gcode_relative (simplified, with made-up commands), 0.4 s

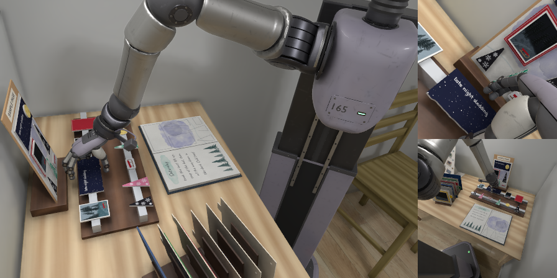R 298 -542 47, 0 0 -100, 64 -77 0, 67, tips 13 0 105, 20 79 106, 5 79 105, -8 33 56. Base. Camera 764 -127 623, -77 -20 -61, -33 94 11

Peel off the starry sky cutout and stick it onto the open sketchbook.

G91 G1 X-0.2 Y-0.2 Z-2.0 A0.0 B0.0 C0.0 S67.1
